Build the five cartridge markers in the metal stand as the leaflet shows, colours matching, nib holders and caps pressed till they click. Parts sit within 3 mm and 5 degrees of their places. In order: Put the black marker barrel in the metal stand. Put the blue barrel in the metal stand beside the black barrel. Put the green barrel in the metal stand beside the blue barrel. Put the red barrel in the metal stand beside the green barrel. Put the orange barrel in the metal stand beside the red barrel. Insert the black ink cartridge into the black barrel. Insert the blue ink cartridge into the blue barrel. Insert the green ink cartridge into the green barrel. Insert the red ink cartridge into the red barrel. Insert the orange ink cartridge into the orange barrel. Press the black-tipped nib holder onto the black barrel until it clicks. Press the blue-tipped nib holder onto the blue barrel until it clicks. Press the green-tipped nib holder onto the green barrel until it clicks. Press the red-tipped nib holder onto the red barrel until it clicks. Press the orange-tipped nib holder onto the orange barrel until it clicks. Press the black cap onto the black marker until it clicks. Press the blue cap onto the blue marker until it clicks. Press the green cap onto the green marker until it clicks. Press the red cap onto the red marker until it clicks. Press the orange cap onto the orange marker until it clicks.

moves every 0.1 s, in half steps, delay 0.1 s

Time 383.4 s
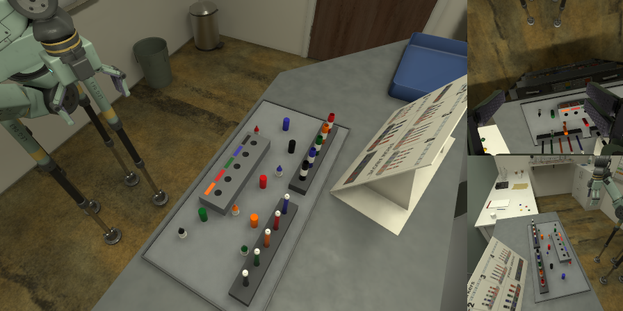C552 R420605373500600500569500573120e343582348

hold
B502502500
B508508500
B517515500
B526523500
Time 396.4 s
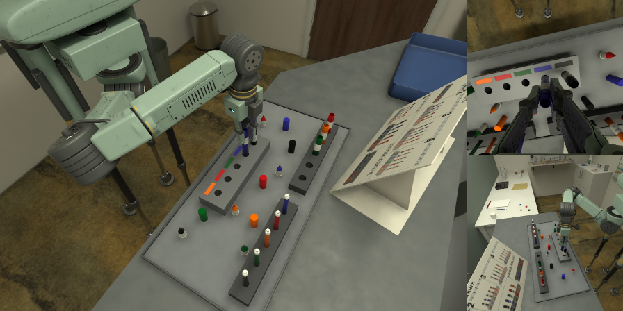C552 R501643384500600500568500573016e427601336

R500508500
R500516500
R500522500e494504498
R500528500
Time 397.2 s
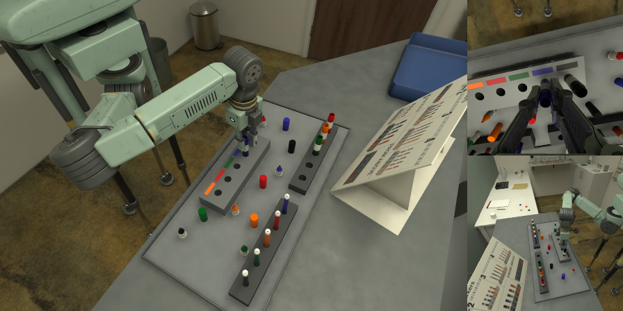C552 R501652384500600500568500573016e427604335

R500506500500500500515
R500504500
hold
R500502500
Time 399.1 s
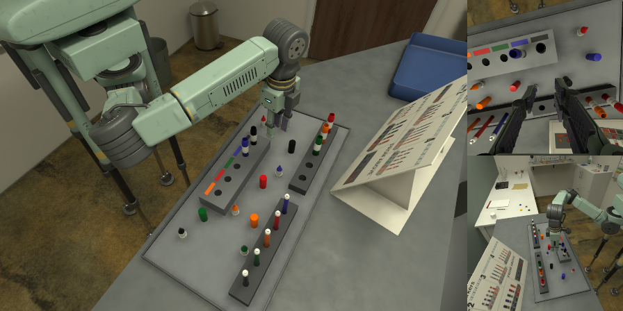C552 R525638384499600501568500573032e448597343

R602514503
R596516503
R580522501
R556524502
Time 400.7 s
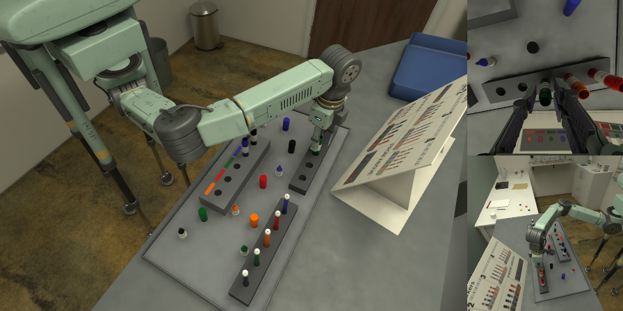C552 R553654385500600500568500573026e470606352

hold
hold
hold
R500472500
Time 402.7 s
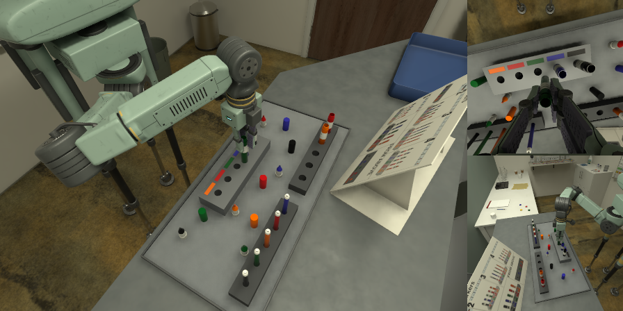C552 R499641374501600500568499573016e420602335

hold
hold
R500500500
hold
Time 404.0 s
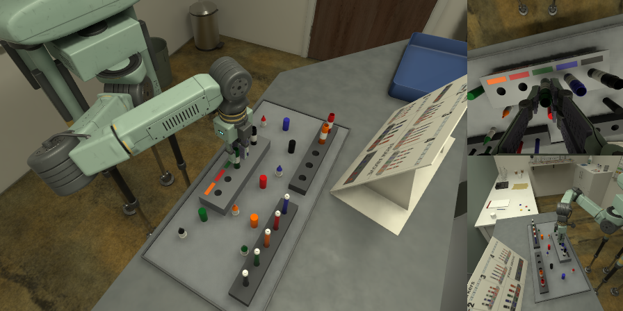C552 R495651373500600500568500573016e415606334

R500508500500500500515
hold
R500502500
hold
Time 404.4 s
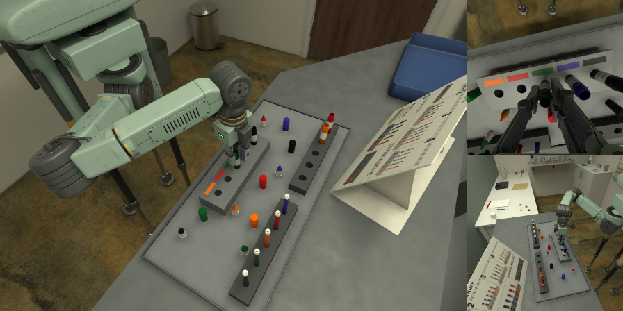C552 R495653373500600500569500573022e415607334

hold
hold
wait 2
R500470500
R502440501
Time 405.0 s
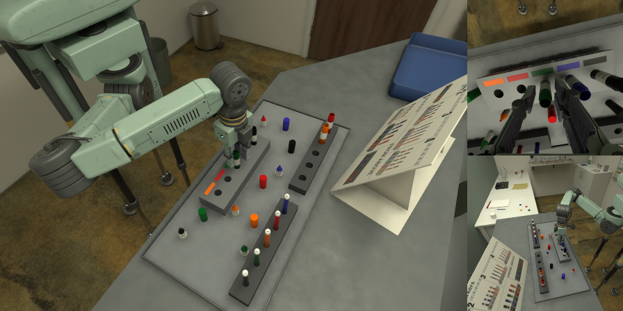C552 R495653373500600500568500573032e415607334

R516424508
R535426516
R562452529
R583484541
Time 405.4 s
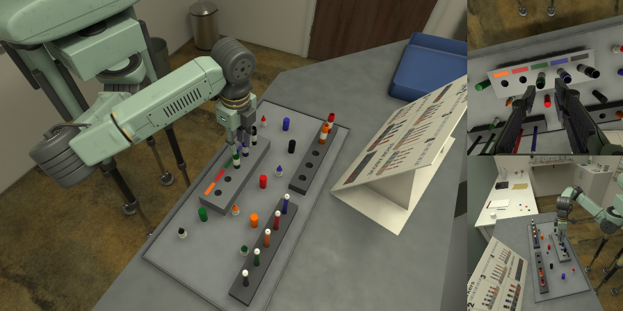C552 R498639375500600500568500573032e420600336

R595504544
R597508545
R599508546e596486534
R599508546
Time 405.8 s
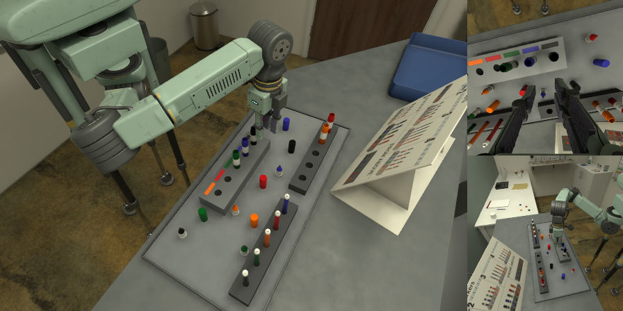C552 R517637384499600500568500573032e441596341

R599508546
R597510545
R597510545
R599510546
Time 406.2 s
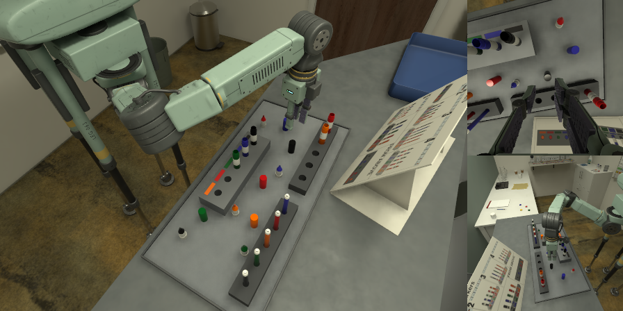C552 R538639393499600500568501573032e461595351

R599510546
R595512544
R577518534
R557522525
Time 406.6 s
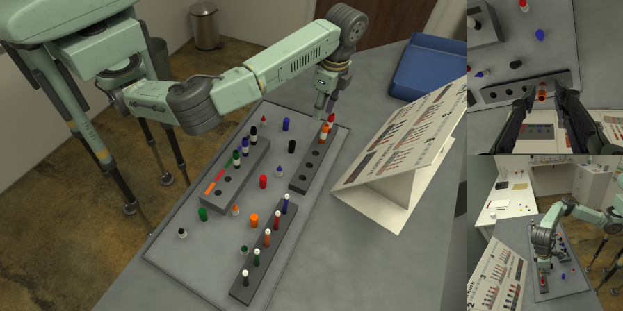C552 R558640403499600500568500573032e479598364

R530516512
hold
hold
hold
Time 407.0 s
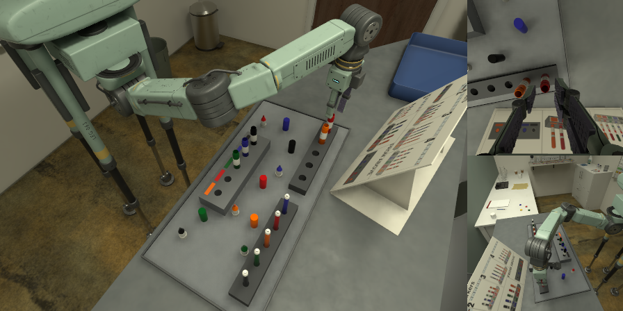C552 R566643407500600500568500573032e485600371

R500524500
R500548500
R501554498
R500544500500500500476
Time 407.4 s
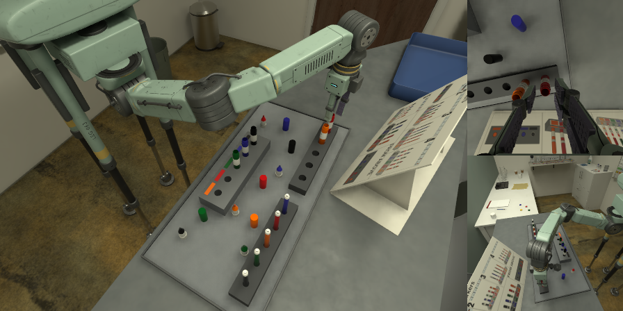C552 R566648407500600500568500573032e485602369

R500526500
R500510500
hold
hold
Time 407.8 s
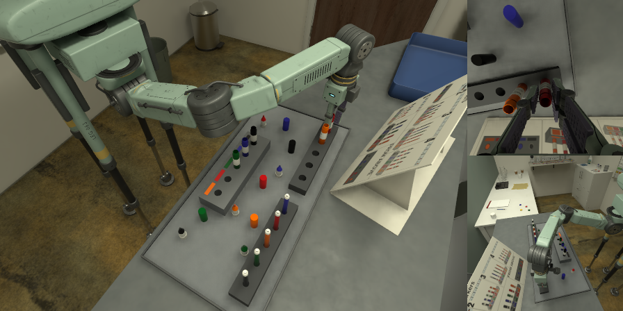C552 R566654407500600500568500573017e485605368

hold
R500468500
R498434499
R493408496
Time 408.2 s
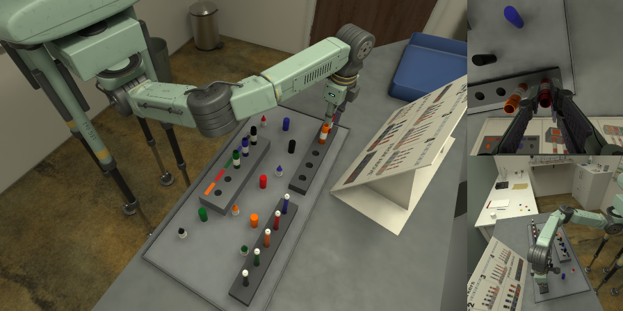C552 R566652406500600500568500573016e485604368

R482400490
R461406478
R439418467
R422448455
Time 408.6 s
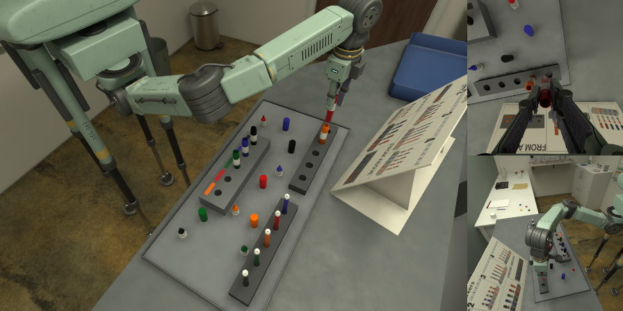C552 R561632404500600500568500573016e481595369

R412472447e420474442
R405488443
R401494444
R403500444
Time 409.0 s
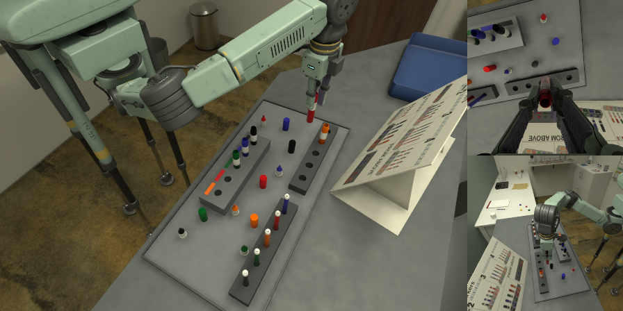C552 R544624394501600500568500573016e465589357

R403502444
R403502444
R401500444
R403500444
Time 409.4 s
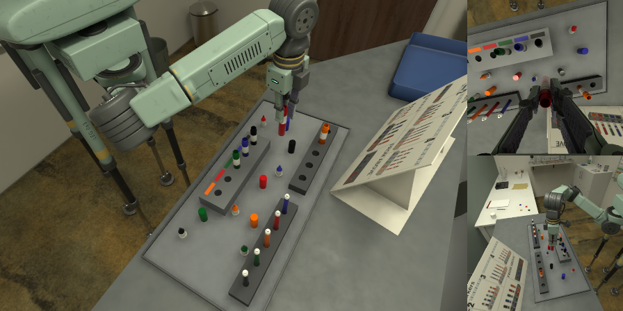C552 R523624382501600500568500573016e445590346

R403504444
R403514444e399524475
R408528448e399532479
R422552457e411544481
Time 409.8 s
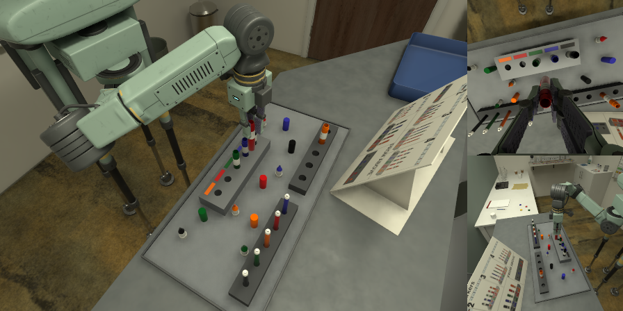C552 R503625370501600500568500573016e423594339

R438574464e425552483
R461580477e438524496
R482568490e459504503
R494536498e482500503
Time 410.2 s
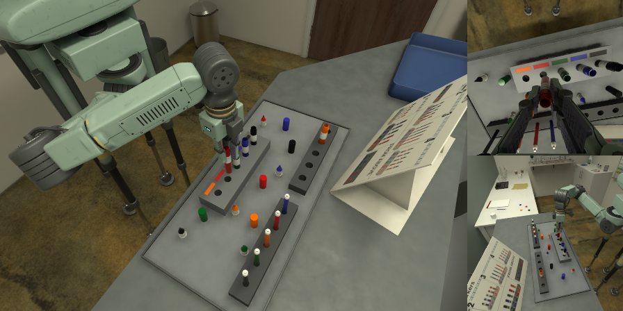C552 R489639363500600500568500573016e407602336

R498514499
hold
hold
R500502500
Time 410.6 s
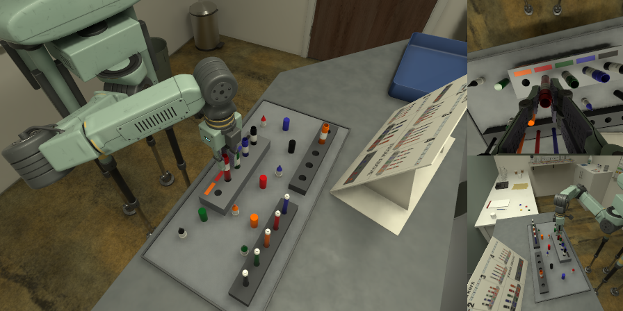C552 R488644362500600500568500573016e405603336

R500506500
R500514500
R500522500
R499528502
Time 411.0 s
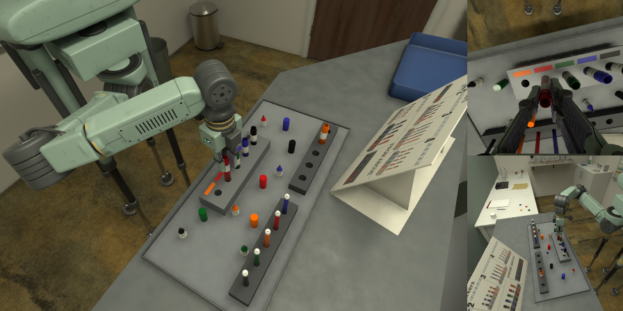C552 R488646362500600500568500573016e404603336

R500530500
R500526500
R500520500
R500512500
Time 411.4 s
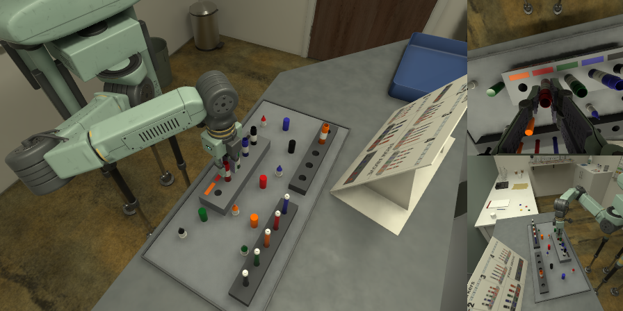C552 R488652362500600500568500573016e404607335

R500506500500500500515
R500504500
R500504500
hold
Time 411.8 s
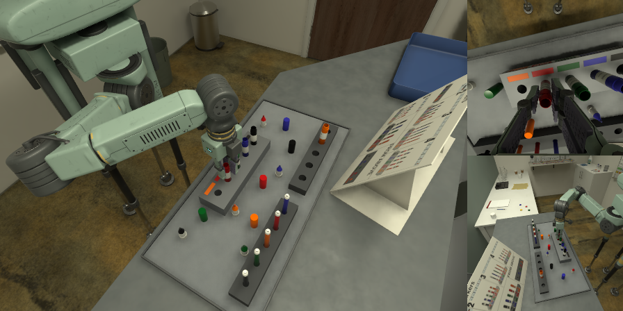C552 R488653362500600500568500573023e404607335

hold
hold
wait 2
R500470500
R502440501
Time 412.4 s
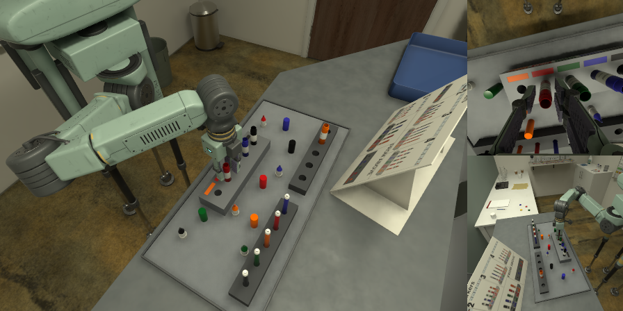C552 R488653362500600500568500573031e404607335

R518426508
R539430517
R564454530e570456511
R583482541
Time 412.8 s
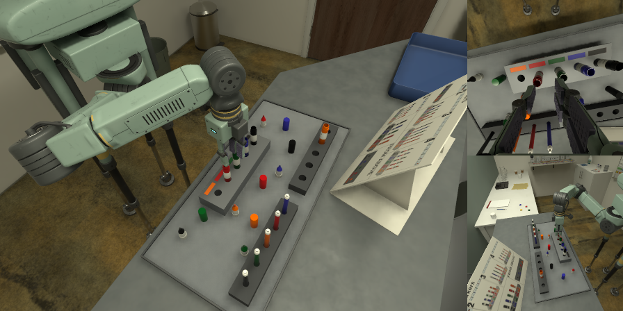C552 R494638365500600500568500573031e409600336

R595498544
R595506544
R595508544
R597508545
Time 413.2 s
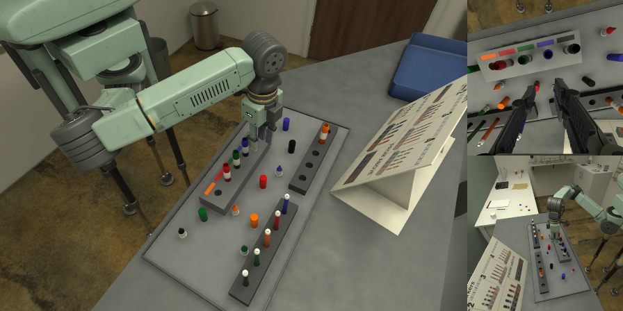C552 R513637374499600500568501573031e430595339

R599508546
R597508545
R597508545
R595510543
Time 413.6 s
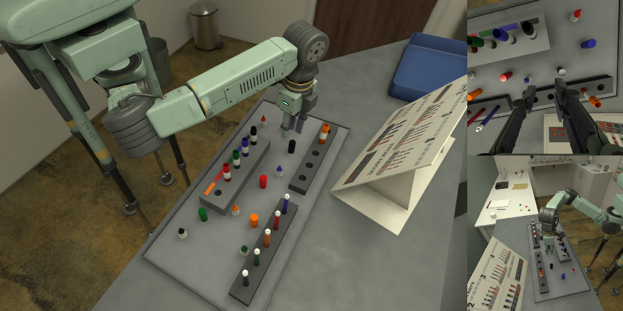C552 R534639384499600500568501573031e451594346

R595512543
R593514544
R580518537
R559522526
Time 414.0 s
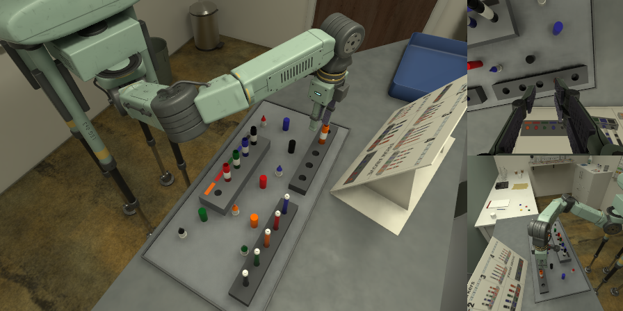C552 R554641393499600500568501573032e471596357

R532516513
hold
hold
hold
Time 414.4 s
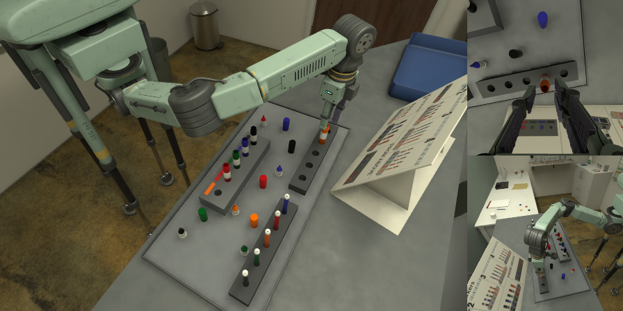C552 R559643396499600500568500573031e478599362

hold
hold
R500524500
R500548500e497512491
R500554500e497516489
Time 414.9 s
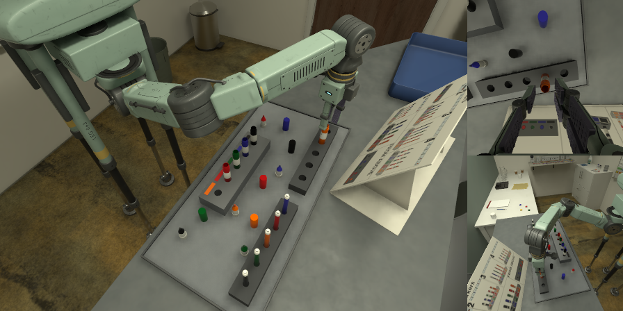C552 R559645396500600500568500573032e477599362

R500542500500500500476
R500526500
hold
R500502500
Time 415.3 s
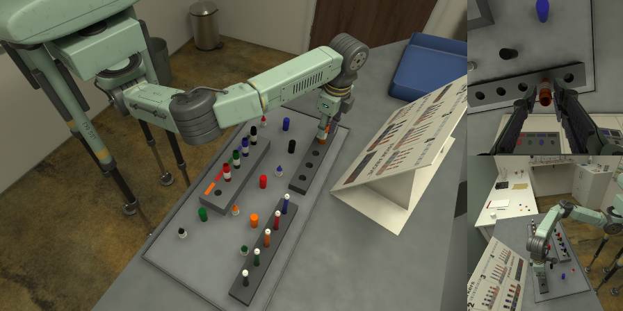C552 R559654396500600500568500573025e477602360

hold
hold
R500468500
R500434500
